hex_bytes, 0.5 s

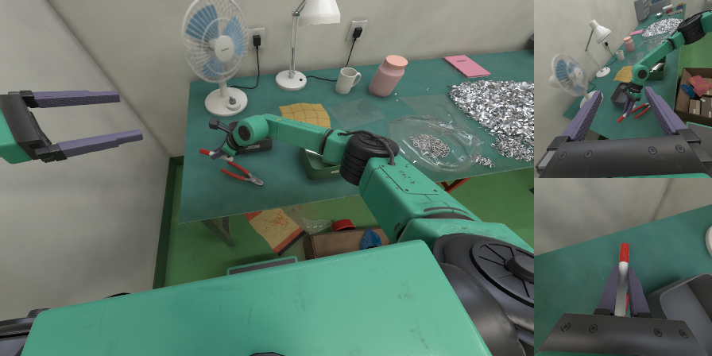R -188 520 402, -65 73 21, 30 -1 95, 15. L -252 214 249, 68 37 63, 58 25 -77, 80. Camera 1335, 0 87 50, 100 0 0

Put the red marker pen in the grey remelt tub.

83FC834DC6A178498AFDF800800800800800800000
